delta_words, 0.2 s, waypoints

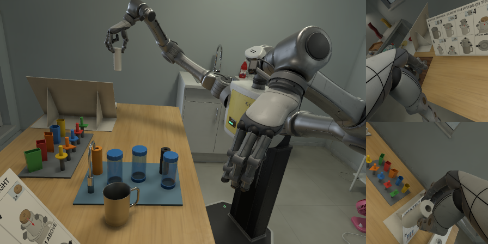R -317 172 1269, 1 100 0, -89 1 -45, 32, tips 14 25 134, 25 73 135, 6 73 135, -11 46 60. L 145 235 389, 0 100 0, 63 0 78, 104, tips 9 10 133, 25 -112 135, 6 -113 135, -11 -113 131. Base. Camera 601, 4 39 92, 99 -10 0

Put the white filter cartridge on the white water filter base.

R left 27 down 4 away 58 tipaway 0 close 15t498517496i499490497m500493498r500500500 L right 0 B500500500
